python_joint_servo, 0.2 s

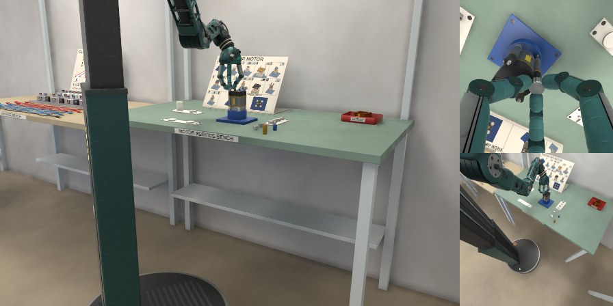R joints -52 35 69 -42 -108 -91, 427 334 1002, 1 0 -100, -66 75 0, 16, tips 0 -16 150, 15 9 151, -14 8 151. Torso joints 826. Base. Camera -227 -1204 1166, 38 89 -26, 92 -39 0
arm.servo_j([-0.914, 0.618, 1.202, -0.729, -1.878, -1.588])
arm.gripper.move(0.016)
arm.move_thumb(0.000, -0.016, 0.150)
arm.move_index(0.015, 0.009, 0.151)
arm.move_middle(-0.014, 0.008, 0.151)
torso.move(0.826)
base.move(0.000, 0.000, 0.000)

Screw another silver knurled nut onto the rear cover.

arm.servo_j([-0.912, 0.636, 1.167, -0.726, -1.907, -1.538])
arm.gripper.move(0.002)
arm.move_thumb(0.000, -0.009, 0.147)
arm.move_index(0.002, 0.002, 0.144)
arm.move_middle(-0.001, 0.001, 0.144)
